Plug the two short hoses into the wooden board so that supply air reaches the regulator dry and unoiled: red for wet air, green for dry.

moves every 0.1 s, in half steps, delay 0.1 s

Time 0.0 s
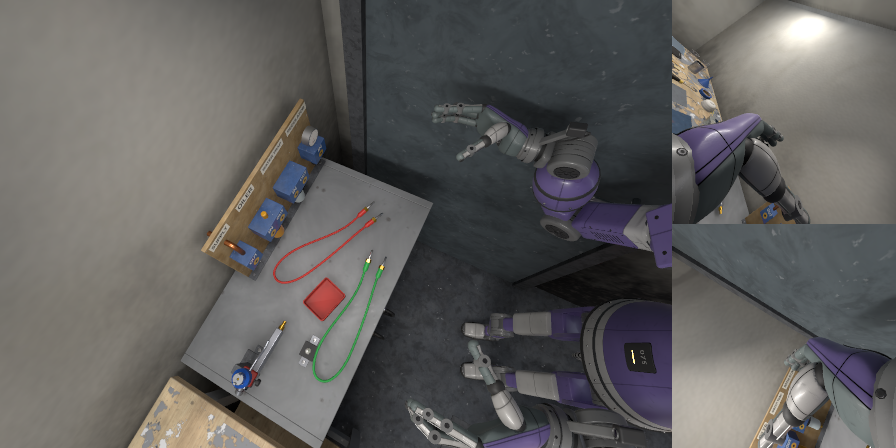C569 R541643347403496478477509597096t515488623i521606624m504606625r487607622e626711326 L524631241436495577577509564096t515512623i521394624m504394625r487393622e581702183

hold
R491508489496498496500t500506501i500494501m500494500r500494500
R474518472491498489500t500511501i500489501m500488500r500488500
R454530452483496483500t500511501i500488501m500488500r500488500
R435542432476492474500t500512500i500488500m500488500r500488500
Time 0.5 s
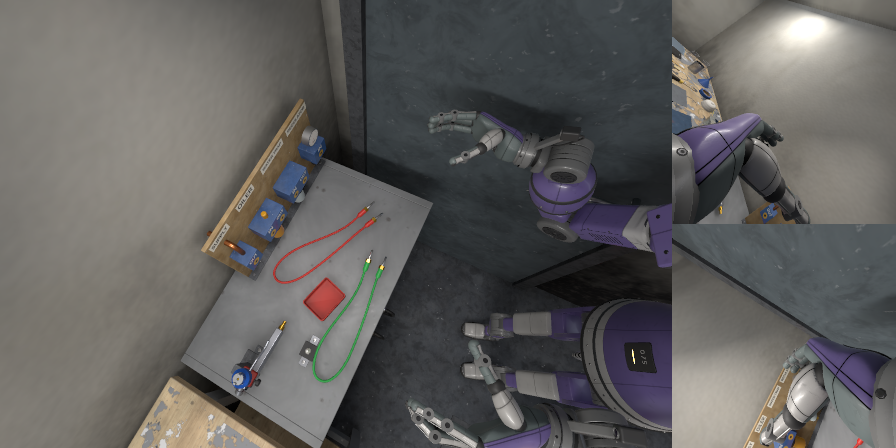C569 R536647341403502476477518596082t515498624i521595626m504596625r488596622e620711323 L524631241436495577577509564096t515512623i521394624m504394625r487393622e581702183

R428548422472492470500t500512500i500489500m500488500r500488500
R427552416471492467500t500512500i500489500m500488500r500488500e425480464
R435550414475492466500t500512500i500489500m500488500r500488500e433480462
R444550407479490464500t500511500i500489500m500488500r500488500e442474475
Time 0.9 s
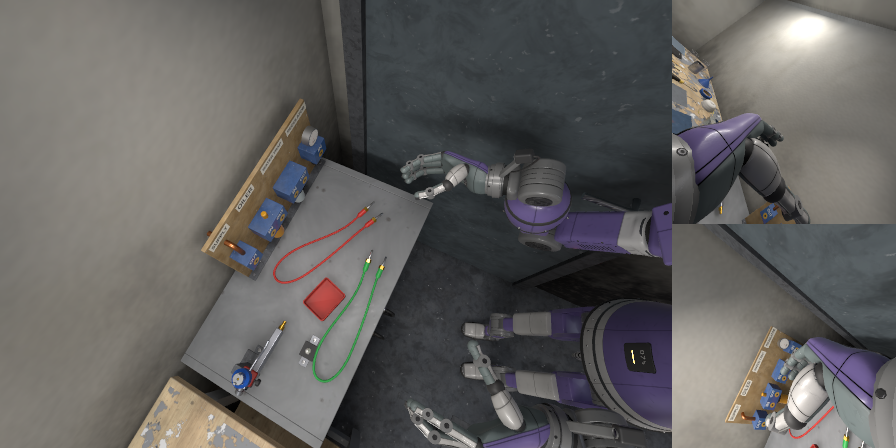C569 R520659323407519468478543588053t515513624i521580626m504581625r488581622e604707315 L524631241436495577576509564096t515512623i521394624m504394625r487393622e581702183

R458548400499492464500t500510500i500488500m500488500r500488500e454472494
R478544400527494466500t500509500i500489500m500489500r500489500e462476497
R494538401541494469500t500509500i500494500m500495500r500495500e463478487
R506534402545492470500t500503500i500496500m500496500r500497500
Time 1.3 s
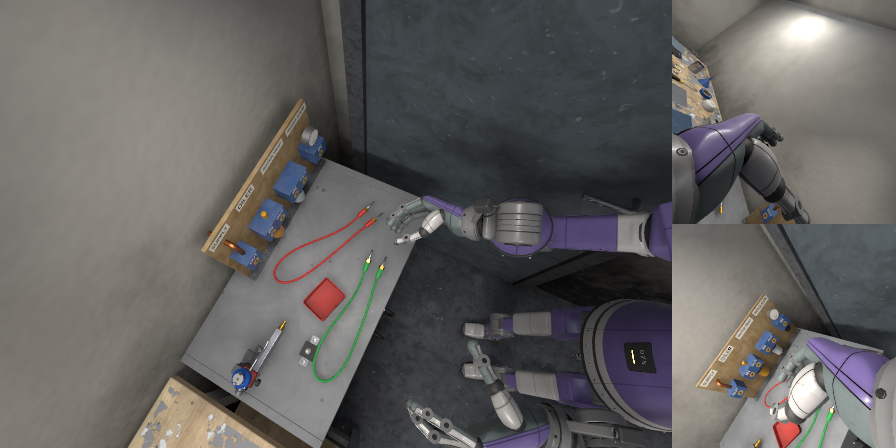C569 R515670301417546469485536592028t515525625i521567626m504567625r488567622e595701313 L524632241436495577577509564096t515512623i521394624m504394625r487393622e581702183

R509526418538494475500t500504500e473498434
R507518440526496482500t500505499i500495499m500497499e490516403
R507512464513496489500t501516495i500491497m500495498e500514428
R503504488t500501500i500501500m500501500e502504474
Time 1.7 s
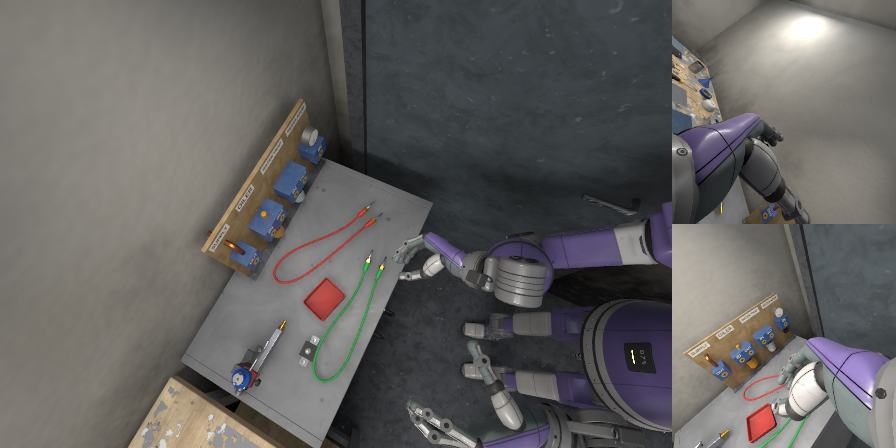C569 R517675288426563478486518597015t515533623i521561624m504563624r488566622e591702298 L524631240436495577577509564096t515512623i521394624m504394625r487393622e581702183

R500502500502500500500t500496501m500502501e500500496
R500500502500500500500
hold
hold
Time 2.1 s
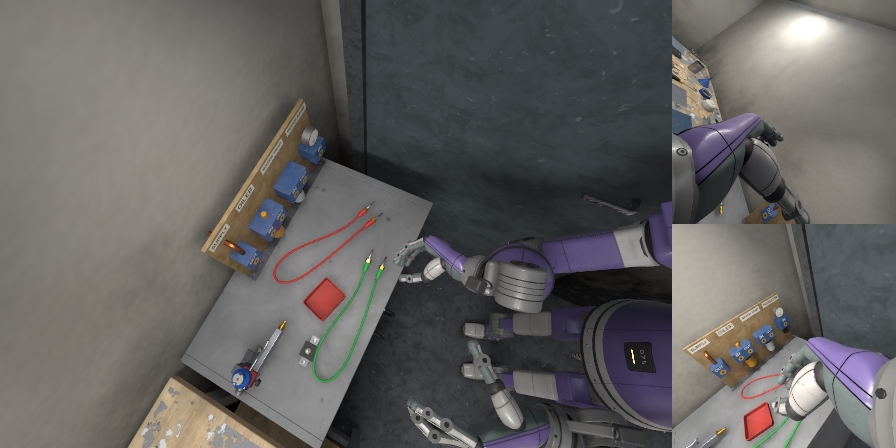C569 R517675288426564478486517597021t515529624i521565625m504565625r488566622e591702298 L524631241436495577577509564096t515512623i521394624m504394625r487393622e581702183

hold
B501500499
B505499492
B512497479
B521494464
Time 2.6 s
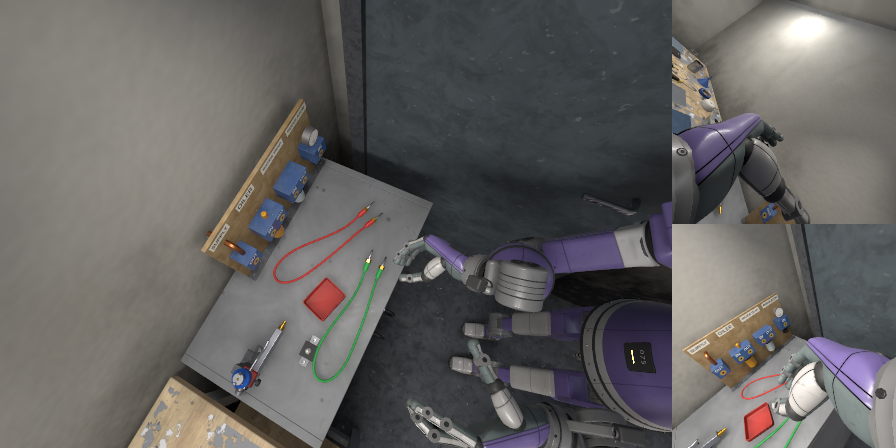C569 R517675290425563479488517598022t515529624i521565625m504565625r488566622e591702300 L523631243438495578578509562096t515512623i521394624m504394625r487393622e577702186

B528492452
B534490443
B539489435
B542488429
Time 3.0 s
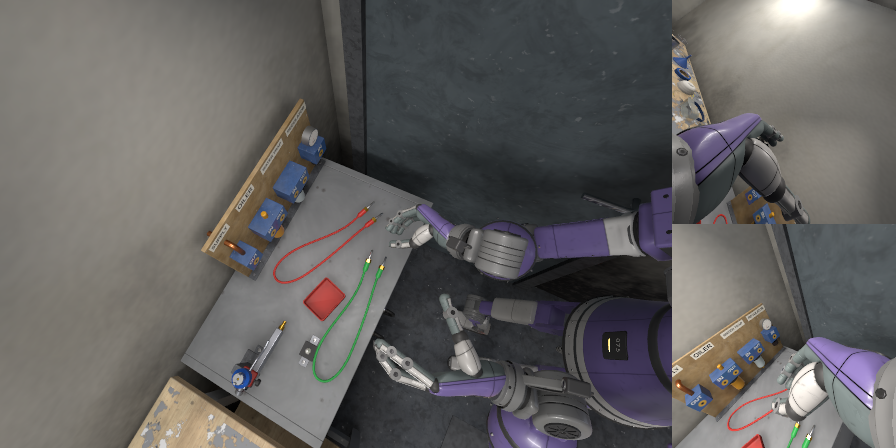C569 R513675314423563491503517598022t515529624i521565625m504565625r488566622e587702313 L512631266451495587586509550096t515512623i521394624m504394625r487393622e555702203

B543487427
B542487427
B539488432
B536489438
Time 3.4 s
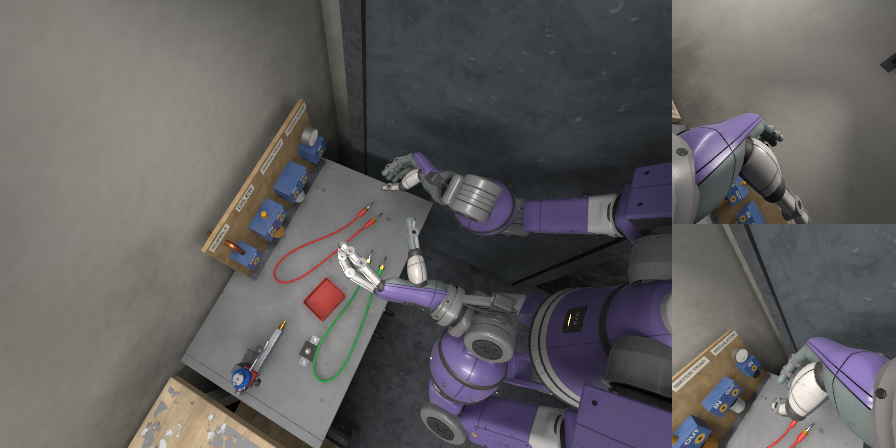C569 R513675348423563508524518595022t515529624i521565625m504565625r488566622e586702330 L502632302471495596595509530096t515512623i521394624m504394625r487393622e530702230

B531491447
B524493459
B516496472
B508498486
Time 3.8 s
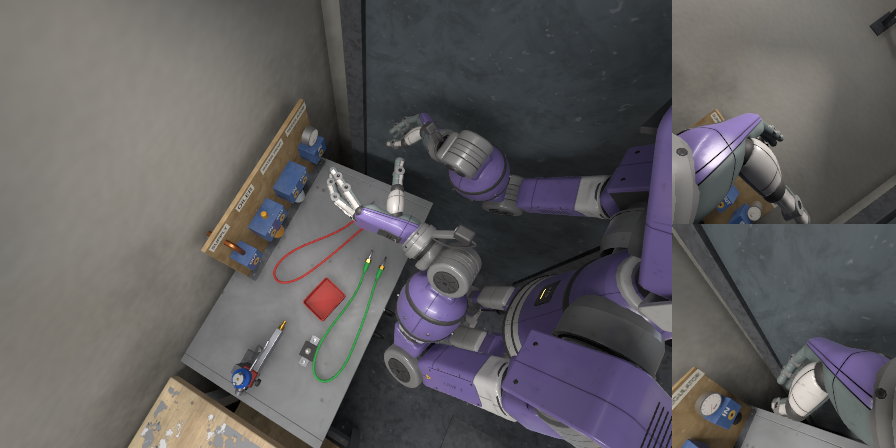C569 R518675370425564518537518591022t515529624i521565625m504565625r488566622e588702340 L500632325484495599598509516096t515512623i521394624m504394625r487393622e520702246

hold
hold
hold
hold
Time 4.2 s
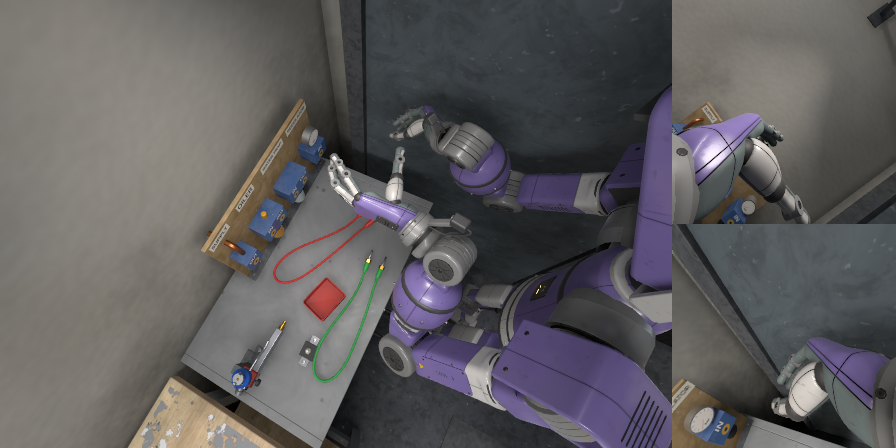C569 R520675373425563520539518590022t515529624i521565625m504565625r488566622e588702341 L501631329487495599599509514096t515512623i521394624m504394625r487393622e519702250

hold
Lm500502500
Li498500500m500519499r500511501
Li496500500m500544485r500542494
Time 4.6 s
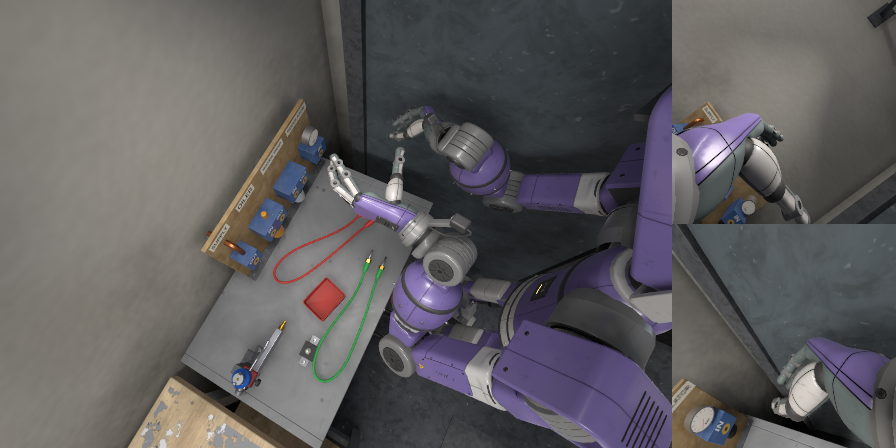C569 R520675373425563520540518590022t515529624i521565625m504565625r488566622e588702342 L501631329487495599599509514096t515512623i521394624m504396625r487394622e519702250

Li495500500m502554462r502563467
Lm502540457r503550448
Li498500500m502517470r502522457
Lr501502478
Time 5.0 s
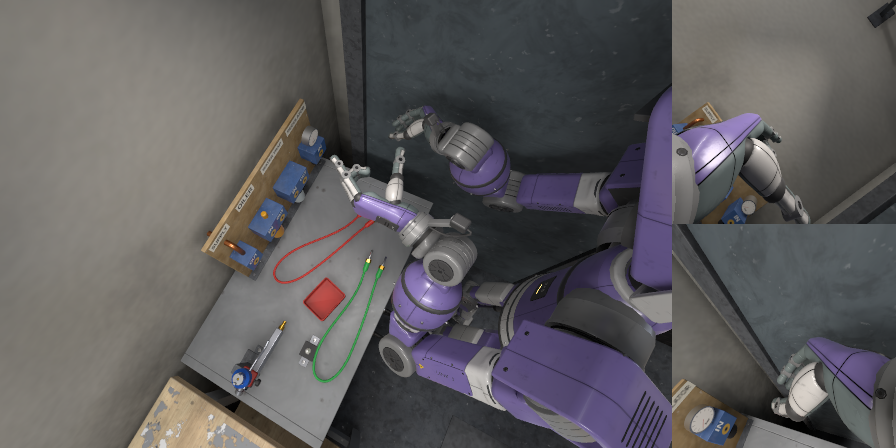C569 R520675373425563520540518590022t515529624i521565625m504565625r488566622e588702342 L501631329487495599599509514072t515512623i516396624m506455585r490460580e519702250

Lm500501494r500500492
Li500501500m500500495r500499496
L496516502496504504500t500494501i500506501r500500498
L488540505491508509500t500489501i500511501
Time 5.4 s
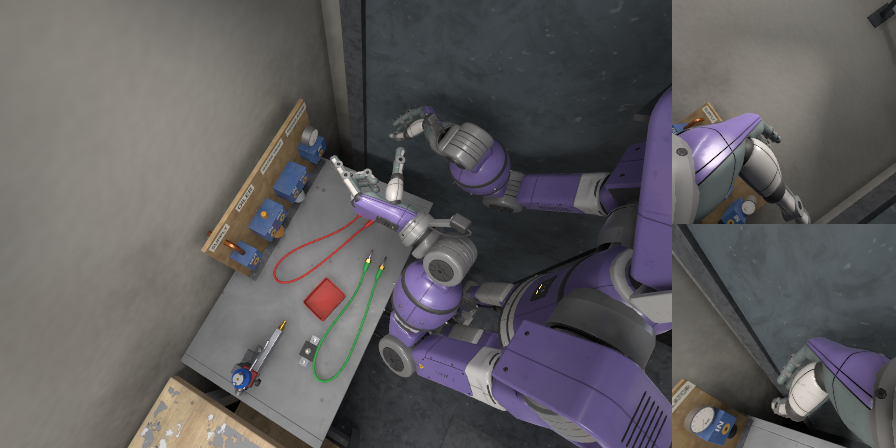C569 R520675373425563520540518590022t515529624i521565625m504565625r488566622e588702342 L501632329487495599599509513071t515512623i515396624m506457575r490460566e519703248

L475572508485514515500t500488501i500514498
L467598511480520520500t500489499i500514492e498502377
L463612513476524524500t500489493i500514484e492486375
L463620513474526526500t500487485i501511486e489474393
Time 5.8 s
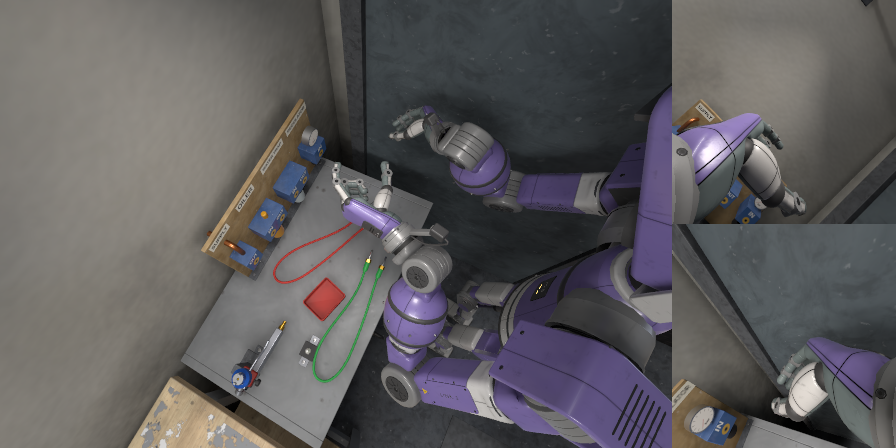C569 R520675373425563520539518590022t515529624i521565625m504565625r488566622e588702342 L495650331499507600597523499046t515497624i516415619m506457574r490460566e518703225

L463622515474526526500t500490484i501510491e483466418
L463622515474524528500t501491489i501510497e477458442
L467622515471526530500t501489495i500505499
L473622512469528530500t501490498i500505500
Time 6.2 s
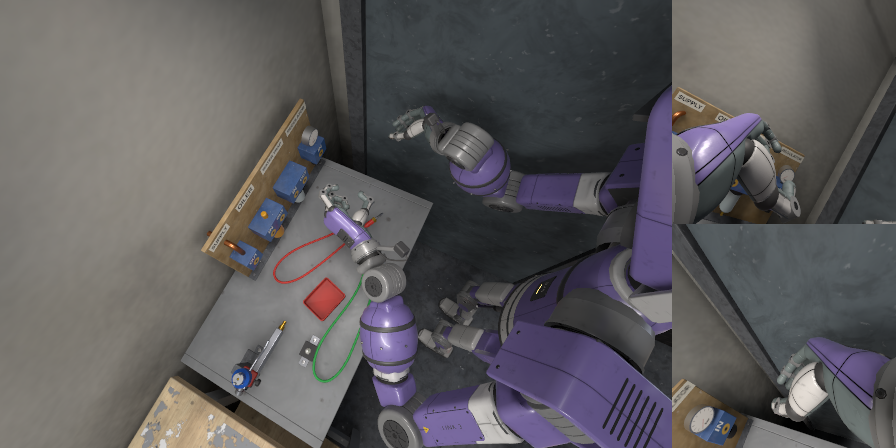C569 R520675373425563520540518590022t515529624i521565625m504565625r488566622e588702342 L488677335514528595588540475024t516482607i517429607m506457574r490460566e513694211

L481622508466528521500t501494500i500500501
L490618505459526509500t500495498i501509497m500500499r500500499
L498616500452524500500t499504500i500503500m500500501r500500501
L508608495450522496500t500499500m500500501r500500501
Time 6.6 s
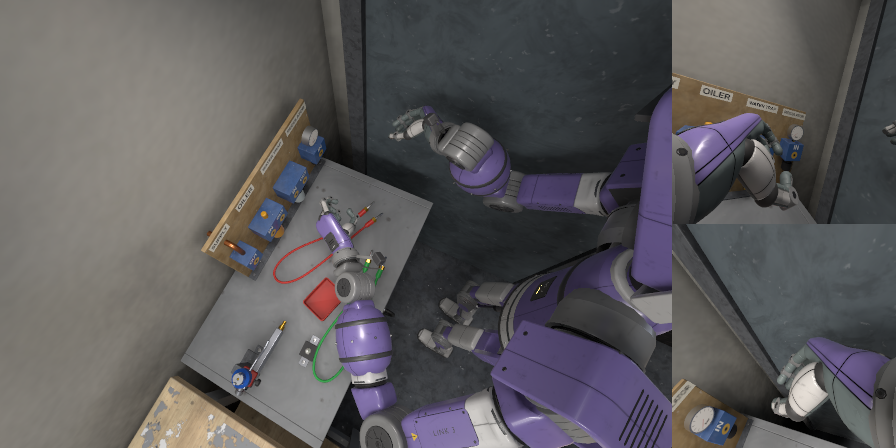C569 R520675373425563520540517590022t515529624i521565625m504565625r488566622e588702341 L485705336528554579575539447012t517473606i518435606m506457573r490460565e501679213

L515602489448520494500e444408547
L521596488449520492500t501497500e455416562
L525588488453520492500t501492497i502510496m500500499r500500498e461420577
L517562491464514495500t500499500i500501500m500499500r500500499e474432572
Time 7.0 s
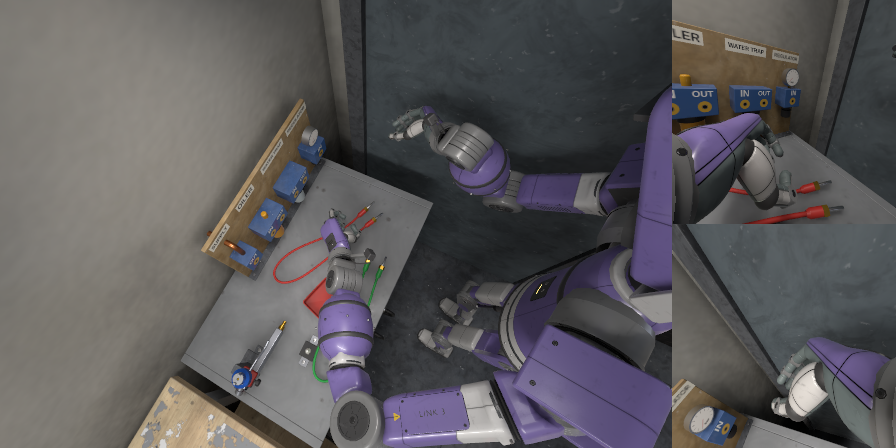C569 R520675373425563521540517590022t515529624i521565625m504565625r488566622e588702342 L489727333541576550566512426012t517472606i517434608m506457574r490460567e492661225

L511544493476508496500i500498501e485450559
L506520497488504499500r500500501e493472532
Lt500501501e499492510
hold
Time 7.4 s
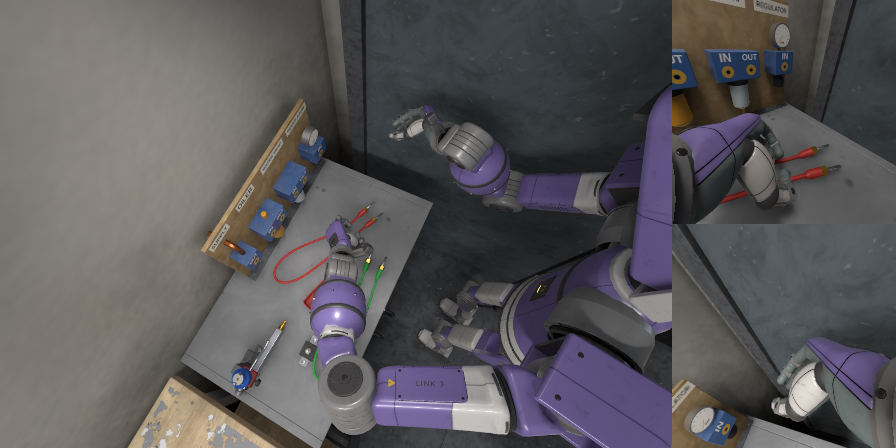C569 R520675373425563520540518590022t515529624i521565625m504565625r488566622e588702342 L491735331545582536562501422011t517471606i518435608m506456574r490460566e490655233

L500500500
hold
hold
L515510511498502502500
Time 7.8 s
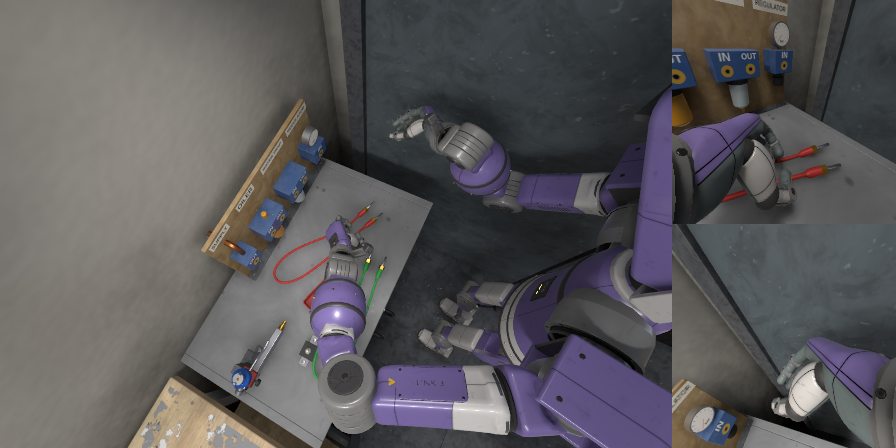C569 R520675373425563520540518590022t515529624i521565625m504565625r488566622e588702342 L491735331545582536562500422011t517471607i518434608m506456574r490460566e490655233

L526522520496506504500
L530528523496506506500
L526528522498506506500
L519528514
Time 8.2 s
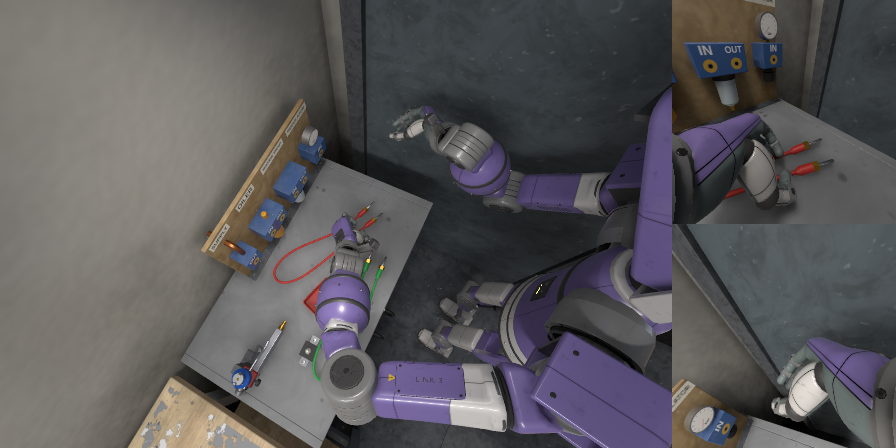C569 R520675373425563520540518590022t515529624i521565625m504565625r488566622e588702342 L496739334544584532559500420011t517471607i518434608m506456574r490460566e491660235

L509526509t500497500i500503500
L502526502t500495500i500505500
L502524500500500500500i500505500
L500516500i500505500
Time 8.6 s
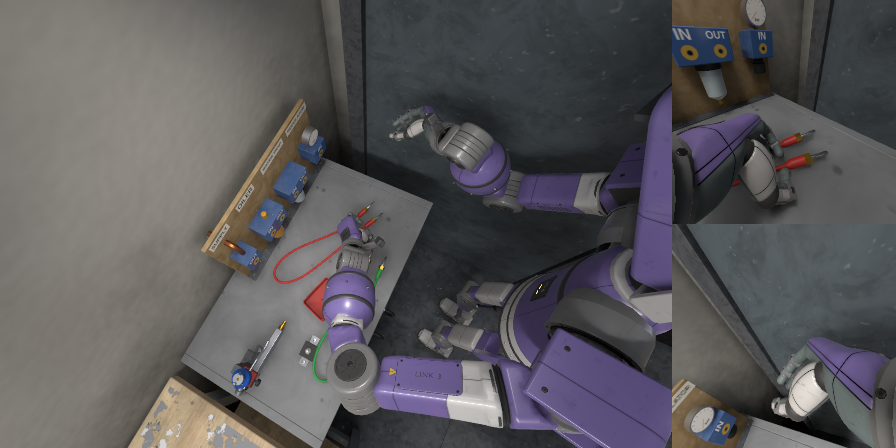C569 R520675373425563520540518590022t515529624i521565625m504565625r488566622e588702342 L498746336543585531558500419006t517468607i518438608m506456574r490460566e493667238

Li500505500
Lt500499500i500505500
Lt500498500i501506500
Lt500497500i501506500
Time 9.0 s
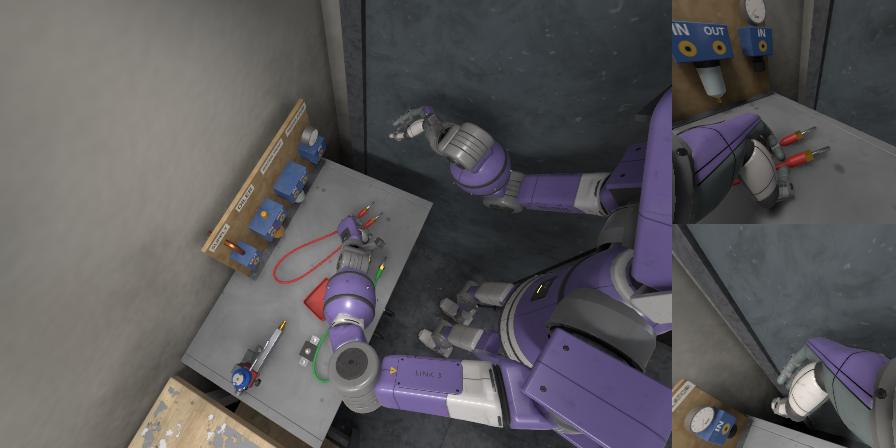C569 R520675373425563520540518590022t515529624i521565625m504565625r488566622e588702341 L498746337543585532558501419002t517466607i518442609m506456574r490460566e493667238

Lt500497500i501506499
Lt500497500i501506499
Lt501498498i501505497
Lt502483489i504517487m500501497r500500498
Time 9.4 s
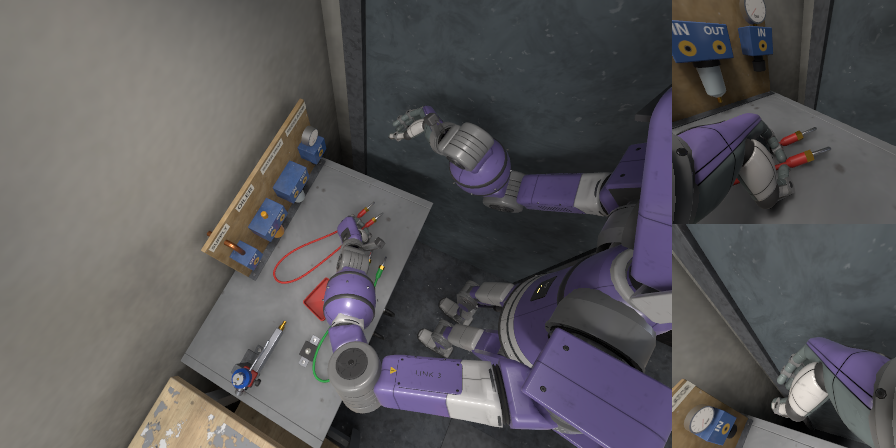C569 R520675373425563520540518590022t515529624i521565625m504565625r488566622e588702342 L498746337543585531558501419000t518465607i519446610m506456575r490460566e493667238

Lt504472478i506526475m500500497r500500497
Lt505468473i508529470m500500497r500500497
L502492496m500500497r500500497
L502476496m500500497r500500497
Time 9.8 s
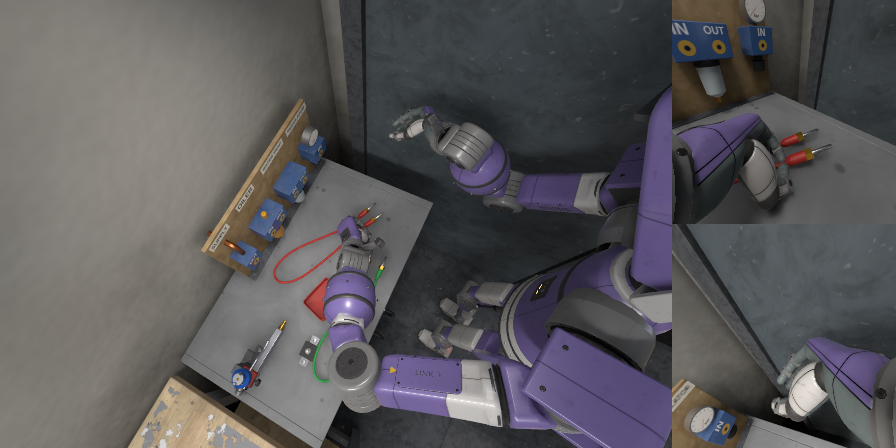C569 R520675373425563520540518590022t515529624i521565625m504565625r488566622e588702342 L498746337543585531558501419000t518463605i519446608m506455572r490460563e493667238

L498460498t505471475i508530472m500500497r500500497
L492452495498498500500t504474479i507528476m500500497r500500497
L489446489498496500500t504477483i506526480m500500497r500499497
L487436487500494500500t503481486i505523484m500500497r500499497
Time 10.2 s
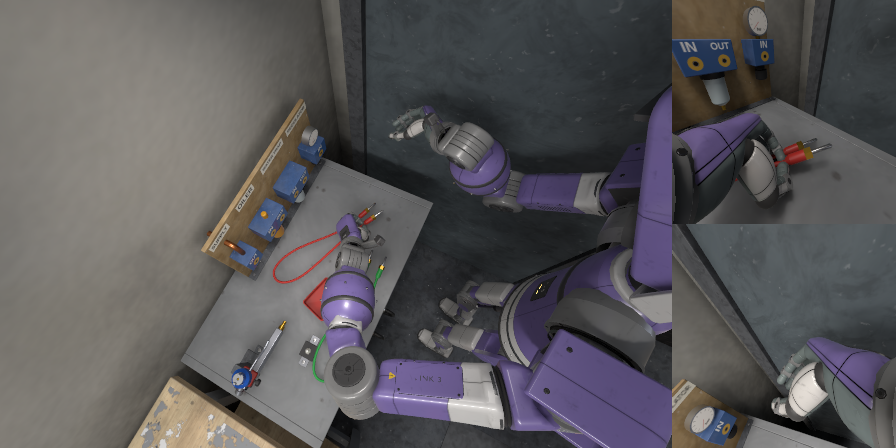C569 R520675373425563520540518590022t515529624i521565625m504565625r488566622e588702342 L498739336543585531559500419000t518461605i519445608m506455568r490460560e491663236

L487440489m500500497r500499497
L491454491498496500500t504476483i506525480m500500497r500499498
L494476496t504475481i506525478m500500497r500499499
Lt503478485i505522482m500500497r500499499
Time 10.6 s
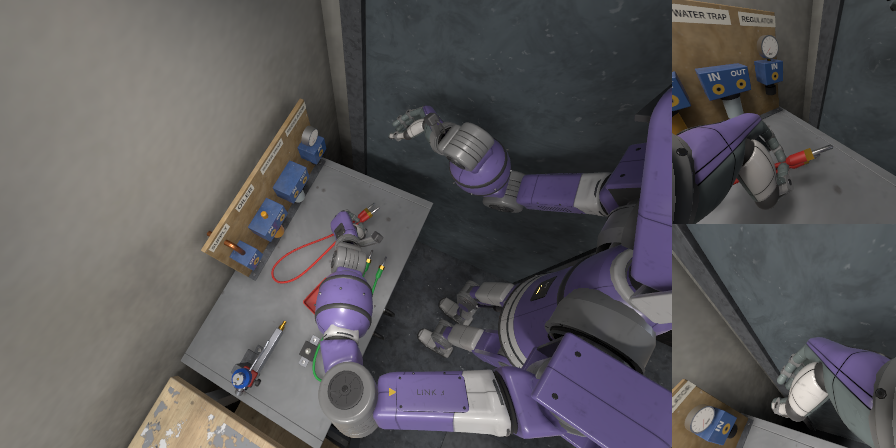C569 R520675373425563520540518590022t515529624i521565625m504565625r488566622e588702342 L495726333541585532562499422000t518463606i519447609m506455564r490458556e490655230

L500498500t502482489i504519487m500499498r500499499
Lt502483489i504518487r500499499
Lr500499500
L500500500m500500501
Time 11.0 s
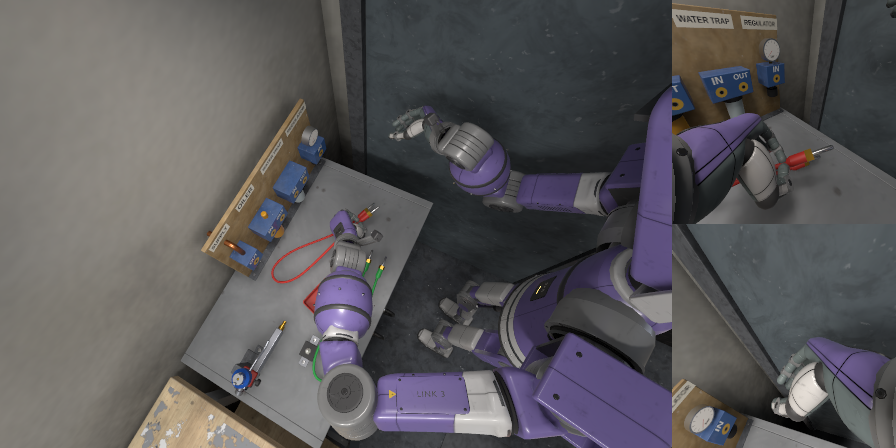C569 R520675373425563520540518590022t515529624i521565625m504565625r488566622e588702342 L495726333541585532562499422000t518463607i519447609m506455562r490457555e490655230

L496480500500498500500
L490454499500494500500
L484426499498490500500
L480408498498488500500e497452484
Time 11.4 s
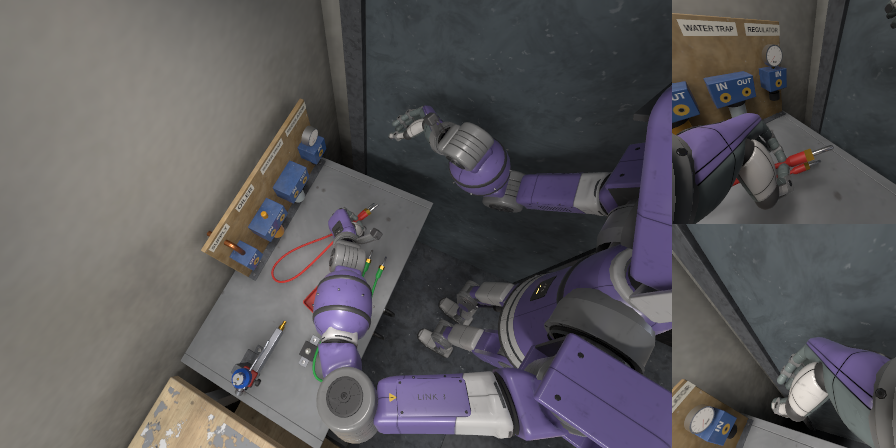C569 R520675373425563520540518590022t515529624i521565625m504565625r488566622e588702342 L493719333540585533565499424000t518464607i519447609m506455562r490456555e489651227

L478396500498486500500t502481488i504519486e497444486
L478398500498486500500e501448488
L478400498498486500500t503477485i505522483e503454488
L476400496498484500500t504474481i506524479e503454488
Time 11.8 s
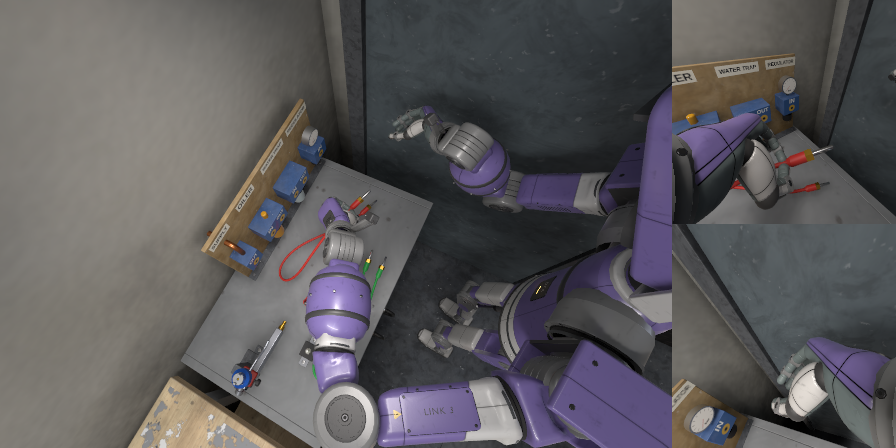C569 R520675373425563520540518590022t515529624i521565625m504565625r488566622e588702341 L488697333537586536572498431000t518464607i519448609m506455562r490456555e490639224

L473418486496480498500t505471478i507526476
L472436480498476498500t505469475i507528472
L476458480500470496500t506467471i509530468
L483482483503466492500
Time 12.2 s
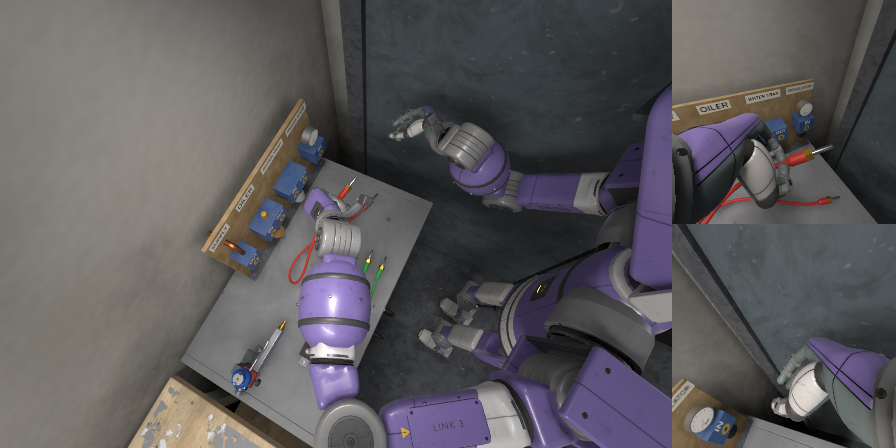C569 R520675373425563520540518590022t515529624i521565625m504565625r488566622e588702342 L482680330531586541583496444000t518462607i519447609m506455562r490456555e490634220

L491496485503464492500
L493500487503464492500
L491500485505464492500
L489502483505466492500t506471472i509533469e502498496
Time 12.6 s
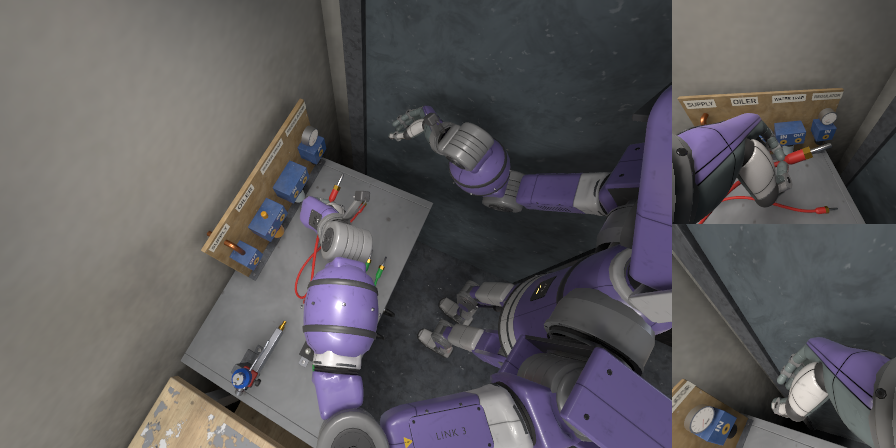C569 R520675373425563520540518590022t515529624i521565625m504565625r488566622e588702342 L480678327525583549593492465000t517460606i519444608m506455562r490456555e491634219

L491506483503466490500e502496500
L491508483503464490500e500500502
L491512483503464492500
L492512481503464492500
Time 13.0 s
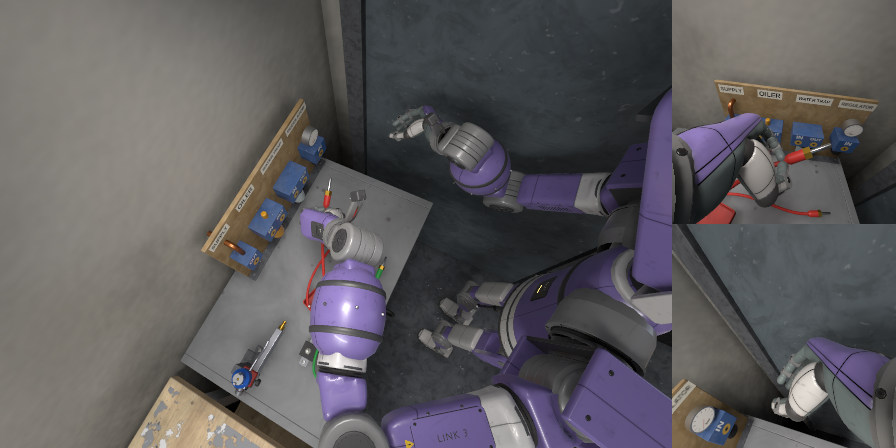C569 R520675373425563520540518590022t515529624i521565625m504565625r488566622e588702341 L477680324515580559599485495000t517460606i519444608m506455562r490456555e491635219

L492512481505466492500
L490516481505464490500
L490516481503464490500
L492514481503464492500
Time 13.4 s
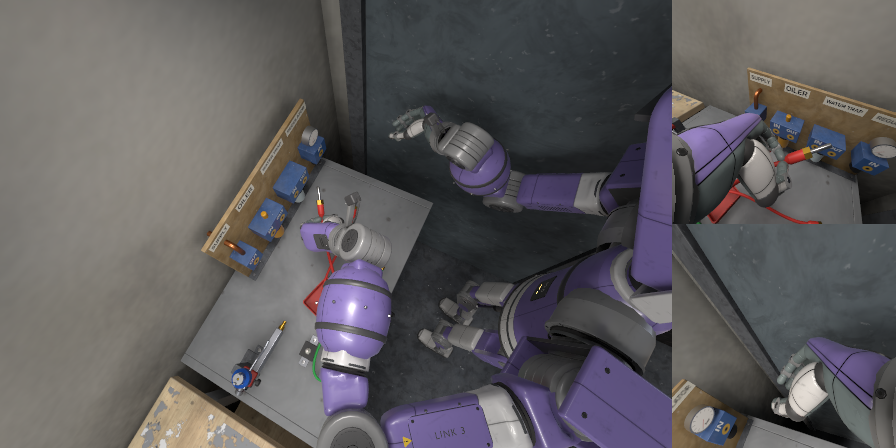C569 R520675373425563520540518590022t515529624i521565625m504565625r488566622e588702342 L474683320504577564595478520000t517460606i519444608m506455562r490456555e490636220

L492514481503466492500e497500512
L492516481503466492500e497498512
L491516483503464492500
L489516483503464490500
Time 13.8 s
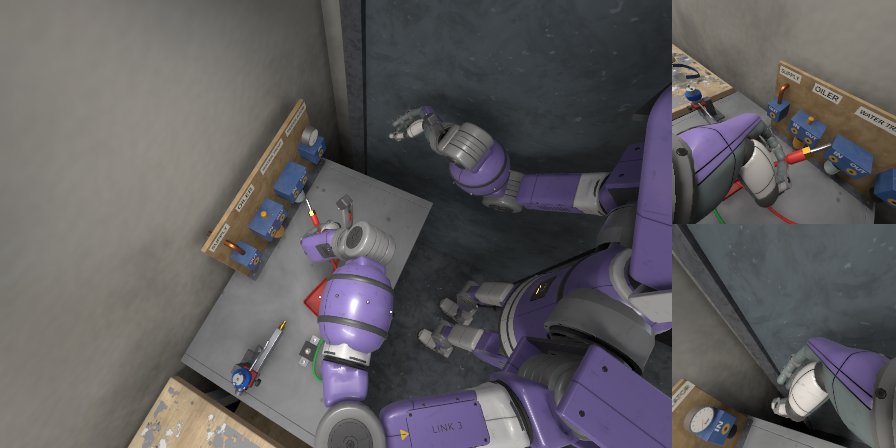C569 R520675373425563520540518590022t515529624i521565625m504565625r488566622e588702342 L472686315491575565585472544000t517460606i519444608m506455562r490456555e490637222

L489516483503466490500
L489516483505466492500t506471473i509533470
L488518481505470488500t505474477i508531474m500500499
L484522477503474482500t505477482i507528479m500499498r500499498
